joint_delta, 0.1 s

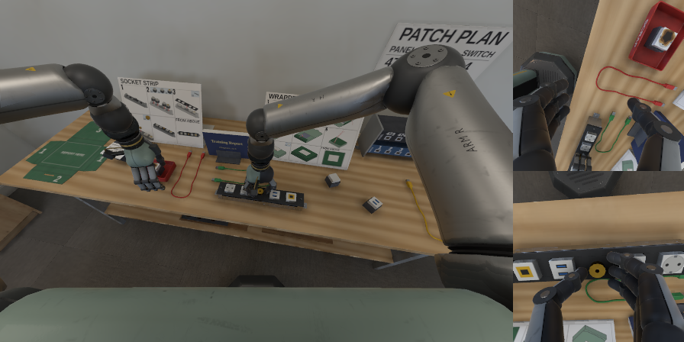R joints 105 9 -118 101 -63 10 99, 477 -11 854, 0 0 -100, 15 99 0, 31, tips 0 -26 145, 23 21 146, 0 23 147, -23 21 146. L joints 121 58 -124 112 -77 13 -33, 483 341 945, 0 -1 -100, 99 11 0, 89, tips 0 54 145, 23 -53 147, 0 -52 147, -23 -53 147. Torso joints 699. Base. Head 0 52. Camera 130 2 1419, 61 0 -79, 0 -100 0

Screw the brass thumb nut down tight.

R532485460507544522229501t500500500i500501500m500500500r500501500 L501500501500499501500501t500500500i500500500m500500500r500500500 B500500500
